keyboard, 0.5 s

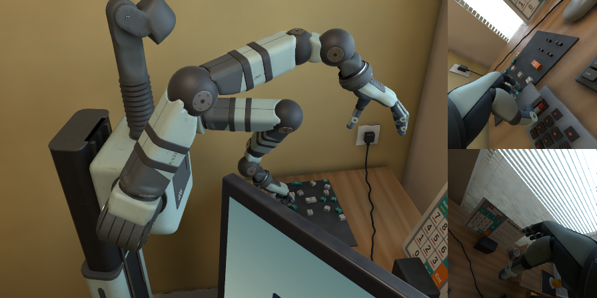R 291 501 802, 0 100 0, 99 0 -16, 81, tips 13 -10 103, 18 89 104, 3 90 105, -11 90 102. L 132 1019 1137, 1 100 -1, -100 1 -9, 20, tips 14 -16 91, 14 -61 92, 6 -37 53, -8 -35 48. Base. Camera 1065, -3 56 83, 100 6 0

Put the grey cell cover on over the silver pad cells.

L> a8 f1 w4 x15
